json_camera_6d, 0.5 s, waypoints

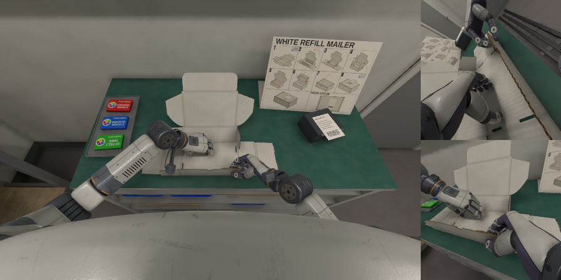R 85 113 670, -72 37 59, -4 -86 50, 4, tips 15 38 122, 21 57 124, 4 57 123, -13 56 122, -28 58 110. L -49 52 740, -4 31 95, -100 7 -7, 66, tips 15 -6 125, 21 -87 125, 4 -88 126, -13 -88 121, -28 -90 109. Base. Head 0 60. Camera 1486, 0 -50 -86
{"right": {"position": [0.085, 0.113, 0.670], "rotation": [-0.693, -0.340, -0.635, -0.038, -0.863, 0.503], "gripper": 0.004, "thumb": [0.015, 0.038, 0.122], "index": [0.021, 0.057, 0.124], "middle": [0.004, 0.057, 0.123], "ring": [-0.013, 0.056, 0.122], "little": [-0.028, 0.058, 0.110]}, "left": {"position": [-0.049, 0.052, 0.740], "rotation": [0.084, 0.949, -0.305, -0.996, 0.067, -0.066], "gripper": 0.066, "thumb": [0.015, -0.006, 0.125], "index": [0.021, -0.087, 0.125], "middle": [0.004, -0.088, 0.126], "ring": [-0.013, -0.088, 0.121], "little": [-0.028, -0.090, 0.109]}, "base": [0.000, 0.000, 0.000], "head": [0.001, 1.046]}

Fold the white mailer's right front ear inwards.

{"right": {"position": [0.097, 0.114, 0.669], "rotation": [-0.693, -0.333, -0.640, -0.054, -0.861, 0.506], "gripper": 0.031, "thumb": [0.015, 0.021, 0.123], "index": [0.021, 0.073, 0.125], "middle": [0.004, 0.073, 0.125], "ring": [-0.013, 0.074, 0.122], "little": [-0.028, 0.073, 0.110]}, "left": {"position": [-0.050, 0.058, 0.749], "rotation": [0.079, 0.947, -0.312, -0.994, 0.053, -0.093], "gripper": 0.071, "thumb": [0.015, -0.006, 0.125], "index": [0.024, -0.096, 0.125], "middle": [0.004, -0.088, 0.125], "ring": [-0.013, -0.088, 0.121], "little": [-0.028, -0.089, 0.109]}, "base": [0.000, 0.000, 0.000], "head": [0.001, 1.046]}
